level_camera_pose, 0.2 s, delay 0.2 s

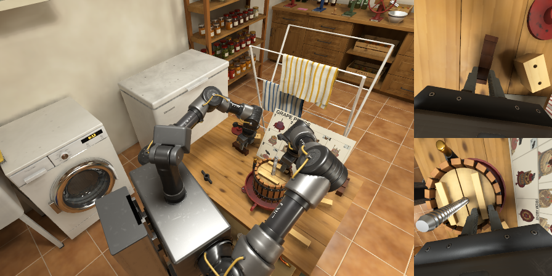R 302 850 698, -14 98 13, 69 0 72, 24. L 154 991 986, -13 98 15, 77 0 64, 24. Base. Camera 1825, -4 68 73, 100 6 0
R576713424486598513569500572024 L538748497487598515577500564024 B500500500

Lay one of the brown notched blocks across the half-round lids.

R592704416488596526590500544024
